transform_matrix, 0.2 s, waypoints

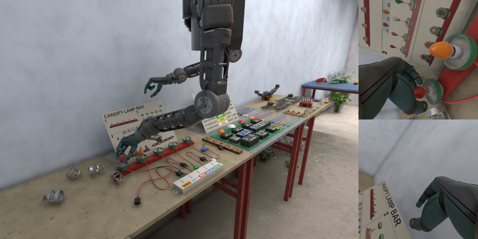R 318 -273 327, 57 10 -81, 80 15 58, 16, tips 15 25 125, 15 69 126, 7 44 74, -10 40 66. L 433 70 83, 47 48 -74, -68 73 5, 39, tips 15 -20 124, 24 -74 125, 6 -74 125, -10 -41 65. Base. Camera 189 993 588, -4 -95 -32, -100 5 -2
right matrix: -0.179 0.800 0.572 0.318 0.984 0.150 0.097 -0.273 -0.008 0.580 -0.814 0.327; gripper: 0.016; thumb: 0.015 0.025 0.125; index: 0.015 0.069 0.126; middle: 0.007 0.044 0.074; ring: -0.010 0.040 0.066
left matrix: -0.565 -0.679 0.469 0.433 -0.481 0.732 0.482 0.070 -0.671 0.047 -0.740 0.083; gripper: 0.039; thumb: 0.015 -0.020 0.124; index: 0.024 -0.074 0.125; middle: 0.006 -0.074 0.125; ring: -0.010 -0.041 0.065
base: 0.000 0.000 0.000

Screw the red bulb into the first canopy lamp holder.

right matrix: -0.179 0.800 0.573 0.318 0.984 0.150 0.097 -0.273 -0.008 0.581 -0.814 0.327; thumb: 0.015 0.024 0.124; index: 0.015 0.068 0.125
left matrix: -0.553 -0.808 0.202 0.435 -0.669 0.575 0.470 0.070 -0.497 0.125 -0.859 0.083; ring: -0.010 -0.040 0.066
